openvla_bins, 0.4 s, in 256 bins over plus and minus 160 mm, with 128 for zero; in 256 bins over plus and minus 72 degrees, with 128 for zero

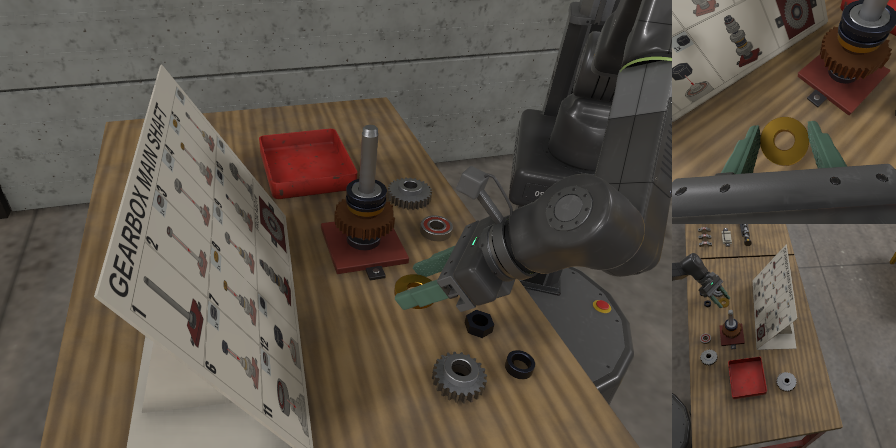R 100 75 679, -64 35 68, 46 -54 71, 52. Base. Camera 537, 2 -79 -61

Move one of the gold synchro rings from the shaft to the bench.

127 154 147 128 128 128 98 128 128 128
